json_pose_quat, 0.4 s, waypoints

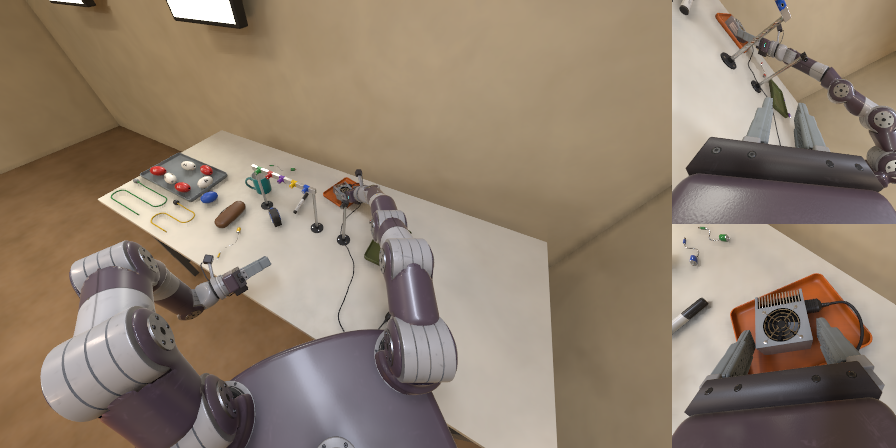R 769 -297 838, 79 19 -59, 24 -97 1, 87. L 426 90 945, 36 -93 -2, -62 -26 74, 32. Base. Camera 18 -22 1559, 62 -18 -77, -28 -96 0
{"right": {"position": [0.769, -0.297, 0.838], "rotation": [0.052, -0.884, -0.110, -0.452], "gripper": 0.087}, "left": {"position": [0.426, 0.090, 0.945], "rotation": [0.595, 0.704, -0.129, 0.366], "gripper": 0.032}, "base": [0.000, 0.000, 0.000]}

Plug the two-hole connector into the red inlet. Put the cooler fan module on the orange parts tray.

{"right": {"position": [0.741, -0.305, 0.910]}, "left": {"position": [0.425, 0.090, 0.945]}}
